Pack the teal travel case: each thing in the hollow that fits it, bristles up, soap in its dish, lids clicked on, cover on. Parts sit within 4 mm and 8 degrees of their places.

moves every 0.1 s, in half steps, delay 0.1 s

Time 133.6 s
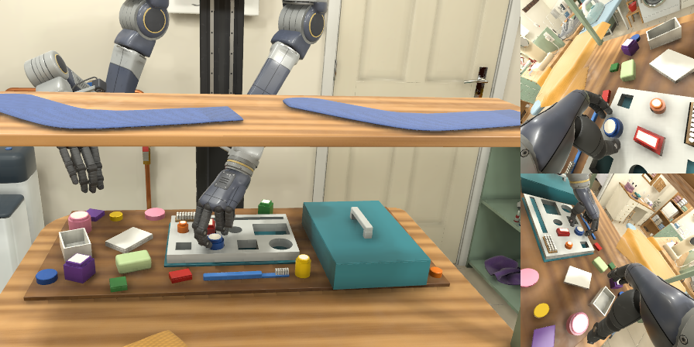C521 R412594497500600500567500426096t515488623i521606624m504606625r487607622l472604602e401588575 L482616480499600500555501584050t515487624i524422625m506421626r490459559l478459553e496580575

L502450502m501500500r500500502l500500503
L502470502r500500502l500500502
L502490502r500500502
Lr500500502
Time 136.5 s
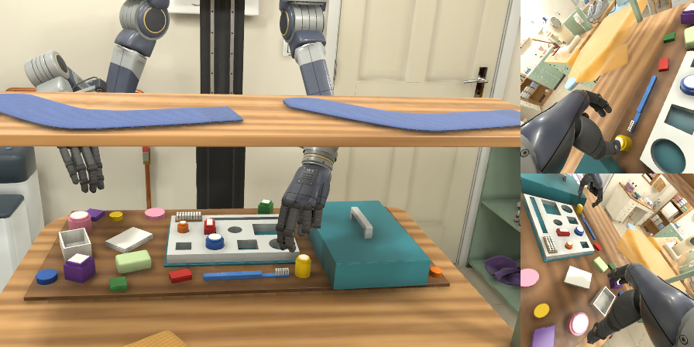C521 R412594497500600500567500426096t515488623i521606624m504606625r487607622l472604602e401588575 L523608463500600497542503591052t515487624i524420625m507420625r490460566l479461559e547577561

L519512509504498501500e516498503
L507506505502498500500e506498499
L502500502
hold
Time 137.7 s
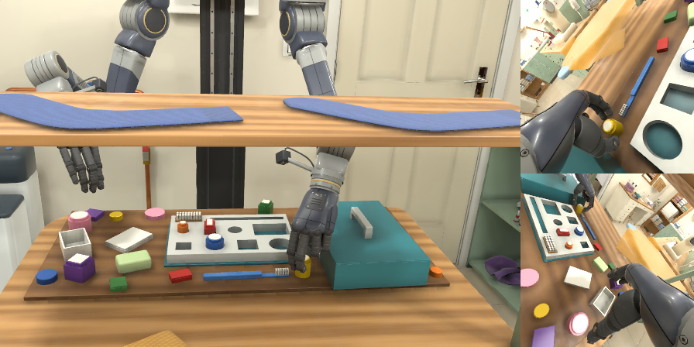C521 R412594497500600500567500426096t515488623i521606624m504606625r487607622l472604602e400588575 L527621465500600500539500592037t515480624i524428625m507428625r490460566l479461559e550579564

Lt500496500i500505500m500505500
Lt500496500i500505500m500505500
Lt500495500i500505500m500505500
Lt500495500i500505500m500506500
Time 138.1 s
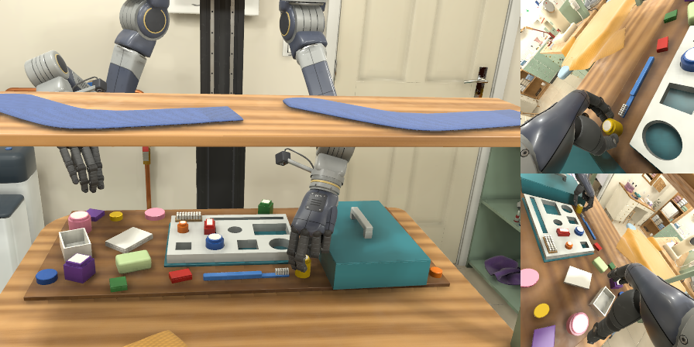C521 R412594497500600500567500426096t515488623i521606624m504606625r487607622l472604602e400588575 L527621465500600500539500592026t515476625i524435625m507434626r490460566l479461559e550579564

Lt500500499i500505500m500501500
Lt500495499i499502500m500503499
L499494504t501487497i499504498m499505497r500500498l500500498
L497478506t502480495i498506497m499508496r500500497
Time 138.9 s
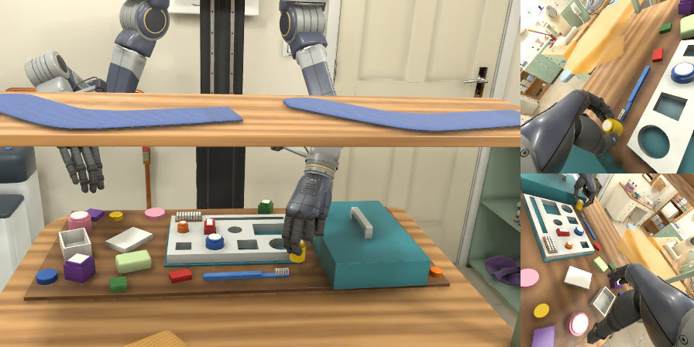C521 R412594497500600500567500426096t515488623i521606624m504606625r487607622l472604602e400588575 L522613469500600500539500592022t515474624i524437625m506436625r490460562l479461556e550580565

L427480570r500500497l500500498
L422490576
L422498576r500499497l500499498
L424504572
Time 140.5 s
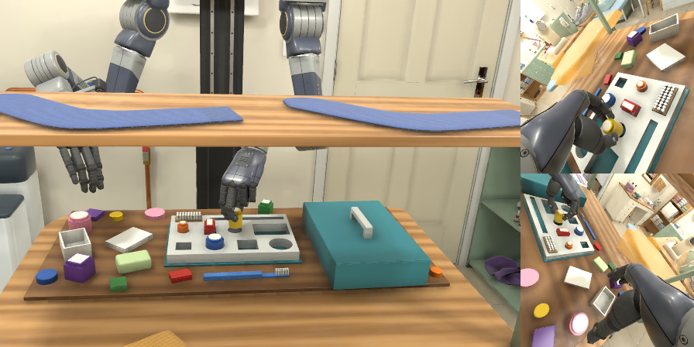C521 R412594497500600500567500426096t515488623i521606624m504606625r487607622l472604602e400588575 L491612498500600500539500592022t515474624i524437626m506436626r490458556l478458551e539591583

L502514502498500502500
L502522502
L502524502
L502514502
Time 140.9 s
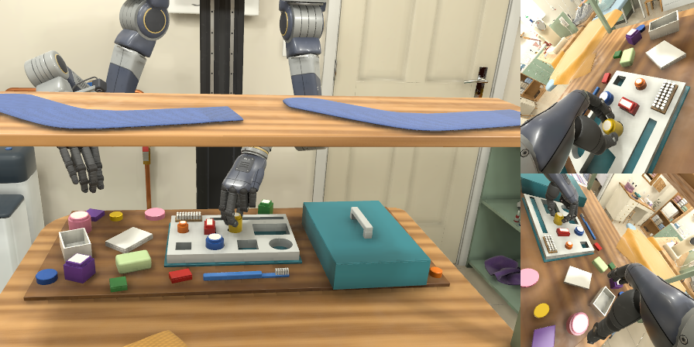C521 R412594497500600500567500426096t515488623i521606624m504606625r487607622l472604602e400588575 L491616498499600499539501592022t515474624i524437626m506436626r490458556l478458551e539592585

hold
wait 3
Ri501500500r500492501l500499501
Ri502500500m501500500r500462496l502480507
Rm502500500r502437471l505448499
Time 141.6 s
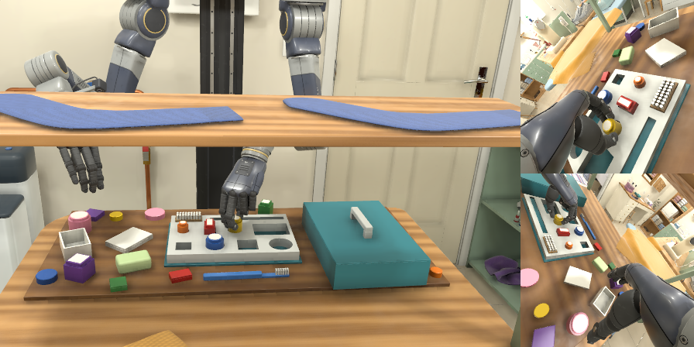C521 R412594497500600500567500426096t515488623i521606624m504606625r488605622l472604602e400588575 L492617498499600499539501592022t515474624i524437626m506436626r490458556l478458551e539592586

Ri502500500m502500500r502445450l507437472
Rr502472451l505457452
Rr501494471
Rl500500481
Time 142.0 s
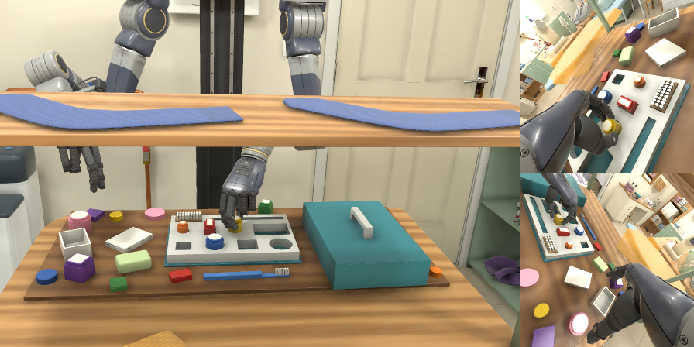C521 R412594497500600500567500426096t515488623i524605624m506606625r490540577l479539580e400588575 L492617498499600499539501592022t515474624i524437626m506436626r490458556l478458551e539592586

Rr500501497 Lt500483495i498509497r500499500
R495498505500494500500t500508501i500489501m500492500r500501499l501500498 L502504502t500491498i499504498m500504498
R485498514500486500500t500512501i500485501m500488500 L502512502t501500500i501500500m500501500r500501500
R476506520500476500500t500512501i500486500m500488500 L502514502t500501500i500498500m500498500r500501500
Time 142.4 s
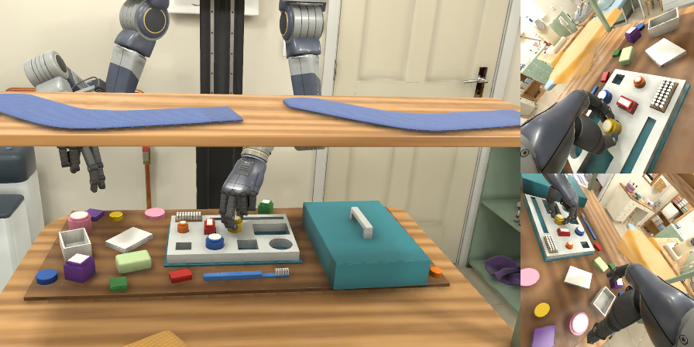C521 R412594497500600500568500427096t515489623i524603625m506605625r490540567l478539561e400588574 L492618498499600499539501592023t515474624i524437625m506436626r490458556l478458551e539592586

R469518525500470500500t500505500i500496500m500490500 Lt500503500i500497500m500497500
R472540521500472500500t500506500i500498500m500495500 L500496502t500503500i499496500m500496500
R481568515500482500500t500503500i500498500m500499500 L500490502t500508500i500490500m500491500r500501502l500501501
R492578509500490500500t500510501i500494500m500498500r500500498l500500498 L502472500t500505500i500492500m500493500r500499504l501503503
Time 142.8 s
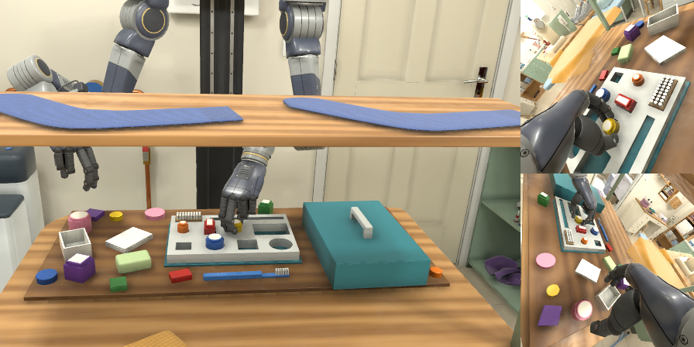C521 R405599501500600500581500442075t515501624i524591625m506591625r490541567l479539560e398588576 L491619498499600499539501592029t515477624i524434625m506433626r490459556l478458551e539592587

R499566504t500504500i500499500r500500499l500500499 L502448502t500502500r500500505l501502505e512490476
R502542502500500500500t500501500i500501500 L509430506r500501503
Rt500497500i500503500r500500501 L525418506r500503504
R500502502t500497500 L547422512500502500500r500502503l500500502
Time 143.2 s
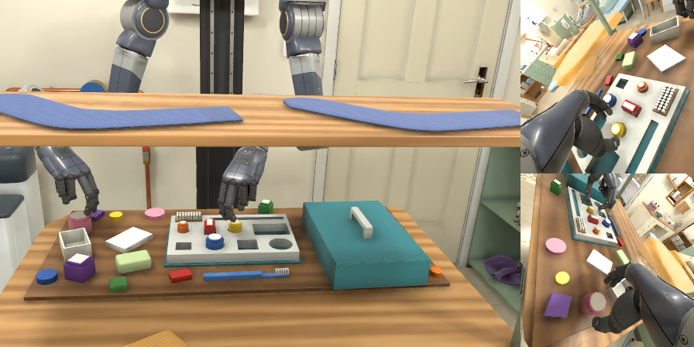C521 R404613502500600500584500446066t515507625i524588625m506589625r490540565l479539559e402590580 L492609498499600499539501592040t515481624i524426625m506426626r490459561l479461555e540590583

L571440521502504500500r500501503
L589460526502504500500l500500502
L597476527
L599486528500504500500r500499501l500500502
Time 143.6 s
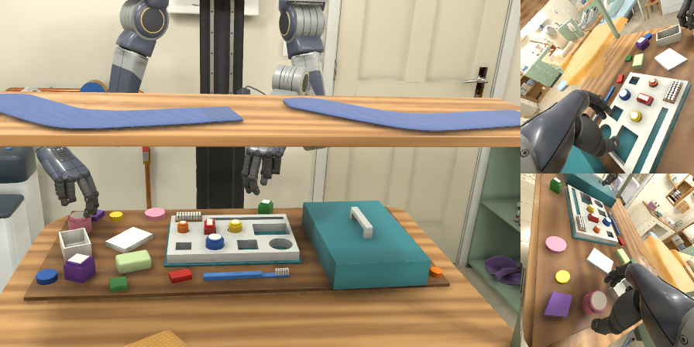C521 R404614502500600500584500445070t515504625i524589625m506589625r490540566l479539559e403590580 L506596501499600499541501591040t515481624i524426625m506426626r490461564l478461558e544590582

L599494526r500499501
R502498502 L599498526500504498500r500499501
L599498526
L599500528502504498500l501500500
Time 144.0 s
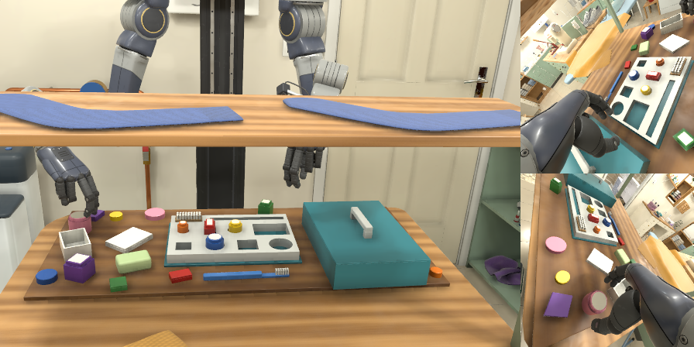C521 R404614502500600500584500445070t515504625i524589625m506589625r490540566l479539559e403590580 L528594507499600499544501590040t515481624i524426625m506426626r490460565l478461559e546591589

L599500528
L597500525500502500500
L595500525500504500500e530492505
L585498523
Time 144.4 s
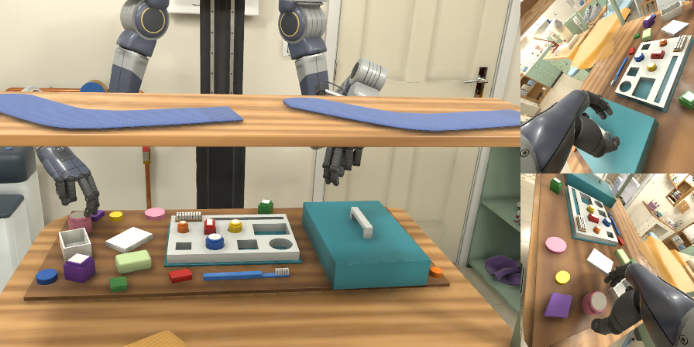C521 R404614502500600500584500445070t515504625i524589625m506589625r490540566l479539559e403590580 L550594512499600499546501589040t515481624i524426625m506426626r490460566l479461559e549591591

L570498520502502498500
L544500514
L519500507
hold
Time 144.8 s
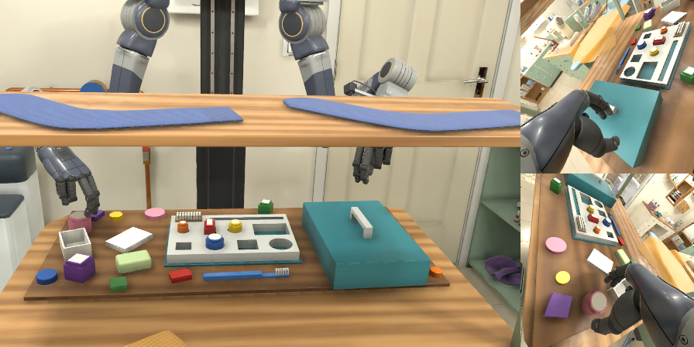C521 R404614502500600500584500445070t515504625i524589625m506589625r490540566l479539559e403590580 L565594516500600500547500588040t515481624i524426625m506426626r490460566l479461559e554589592

hold
hold
hold
hold
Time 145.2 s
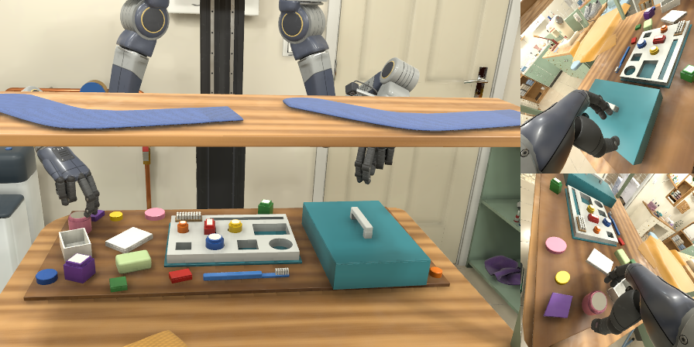C521 R404614502500600500584500445070t515504625i524589625m506589625r490540566l479539559e403590580 L566594516500600500547500588040t515481624i524426625m506426626r490460566l479461559e555589592

L498498502
hold
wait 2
R502526502t500507500i500492500m500492500
R502550500t500511500i500488500m500488500
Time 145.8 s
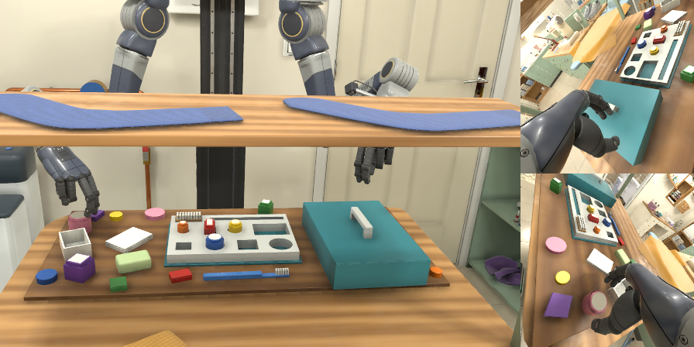C521 R404614502500600500584500445070t515504625i524589625m506589625r490540566l479539559e403590580 L565594516500600500547500588040t515481624i524426625m506426626r490460566l479461559e555589592

R502538502t500511500i500488500m500488500
R500514502t500510500i500494500m500495500
Rt500502500i500495500m500495500
Rt500502500i500496500
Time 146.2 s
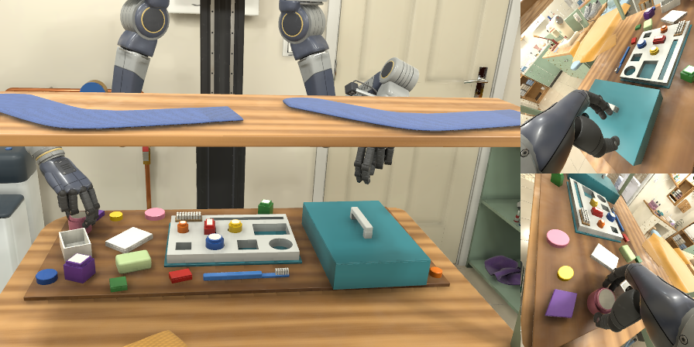C521 R405621502500600500584500445046t515515625i524577625m506577625r490540566l479539559e405591582 L565594516500600500547500588040t515481624i524426625m506426626r490460566l479461559e555589592

Rt500504499m500497499
Rt501521496i499492499m500492498r500500498l500501498
Rt503533491i498487497m500487496r500500497l501500497
R502494502t502528493m500488496
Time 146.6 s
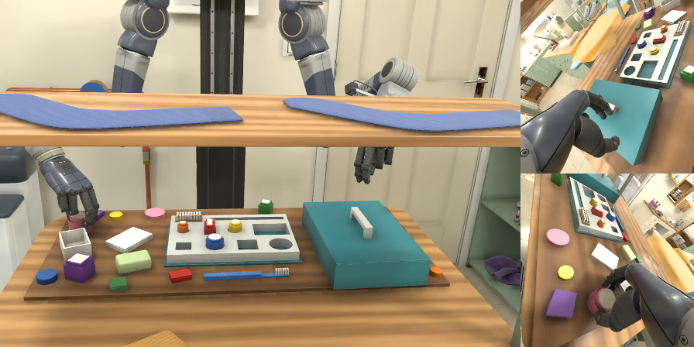C521 R405621502500600500584500445041t515518624i524574626m506575625r490540565l478539558e405591582 L565594516500600500547500588040t515481624i524426625m506426626r490460566l479461559e555589592

R504478501t502525494i499486497m500486496r500500497l501501498
R510462500498502500500t502520496i499488498m500488497r500500497l501501498
R529452497500508500500t502517497i499490498m500490498l500500498
R552450495500512500500t501514497i499492498m500492498r500500497l500500498
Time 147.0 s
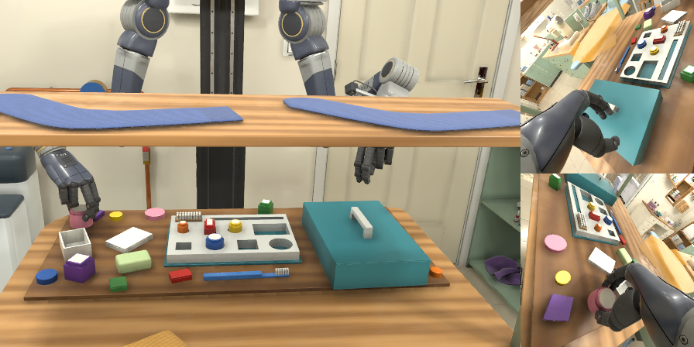C521 R406616502500600500583500444040t515519624i524574625m506575625r490540561l479540555e404591581 L565594516500600500547500588040t515481624i524426625m506426626r490460566l479461559e555589592

R575458491500516500500t501511498i499494499m500494499l500500498
R592468488500520500500t501509499i499495500m500495499r500501497l500501498
R600478485500522500500t501509499l500501498
R602488486498524500500t501510499i499495499r500501498
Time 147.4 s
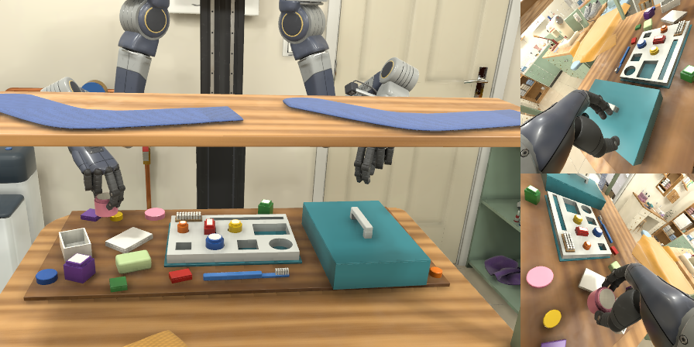C521 R424607499500600500575500433042t515518624i524574626m506575625r490541558l479540553e408592581 L565594516500600500547500588040t515481624i524426625m506426626r490460566l479461559e555589592

R602494486498524500500t501510499r500501498l500501499e515502497
R602496486500522500500t501509499m500496499l500501499
R602498486500522498500
R604500486498524498500t501511498m500495498r499501499
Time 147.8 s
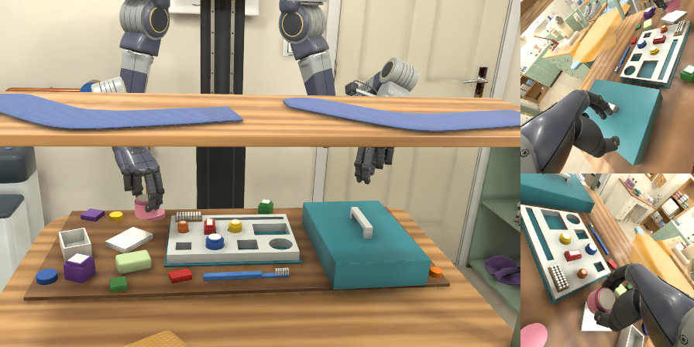C521 R447606495499600500562501422042t515517625i524574625m506574625r490542556l478542551e411592579 L565594516500600500547500588040t515481624i524426625m506426626r490460566l479461559e555589592

R604500486498524500500t501512498i499494499
R602498486498524500500t501513498
R602498486500524500500t501514498m500494499r500501500
R602498486500524500500i499493499m500493499
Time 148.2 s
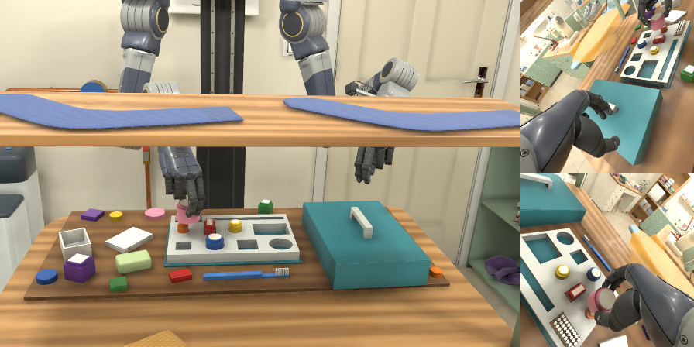C521 R470607491499600500547500412042t515518624i524574625m506574625r489542556l478542551e414591571 L565594516500600500547500588040t515481624i524426625m506426626r490460566l479461559e555589592

R602498486498524498500t501515498
R602500487498524498500t501514498
R602502487498524498500t500513498m500494498e556464435
R600502485498524500500t500511498i499494499
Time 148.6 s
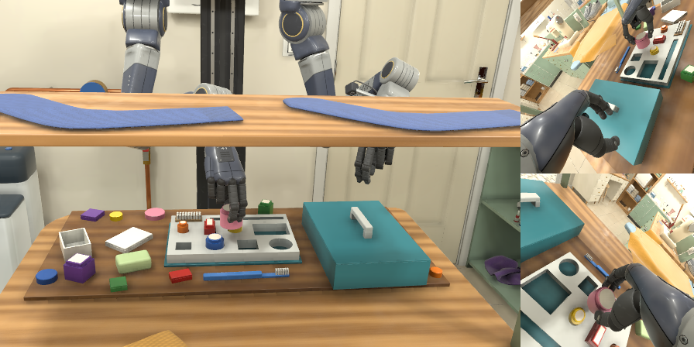C521 R493607488499600500530500405041t515518625i524574625m506574626r490543556l478542551e423585557 L565594516500600500547500588040t515481624i524426625m506426626r490460566l479461559e554589592

R592508486500522500500t500510498
R581514490500518498500m500495499
R560520492498514498500
R538522494498510498500t501514498m500494499
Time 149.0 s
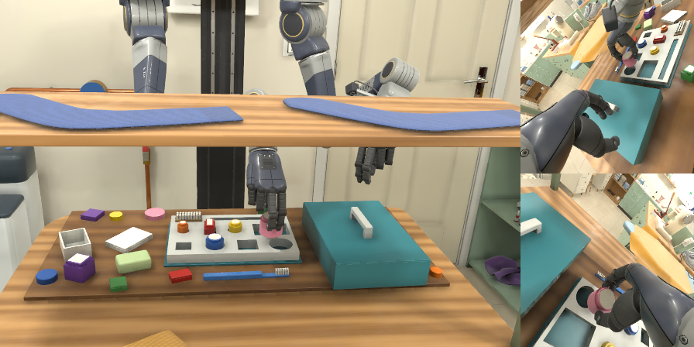C521 R513610484499600500515500401042t515517624i524574625m506574625r490543556l478542551e438577546 L566594516500600500547500588040t515481624i524426625m506426626r490460566l479461559e555589592

R516514499i499493499
Rt501515498m500493498
Rt501513498
R498500502
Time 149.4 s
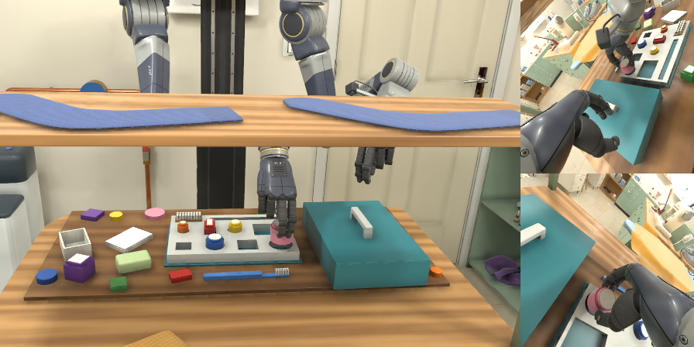C521 R516612484500600500512500401041t515518624i524574625m506574625r490543556l478542551e443575545 L565594516500600500547500588040t515481624i524426625m506426626r490460566l479461559e555589592

Rt501512498i500494499m500494498
Rt501511498
R498504502500500502500m500495499
R497512504
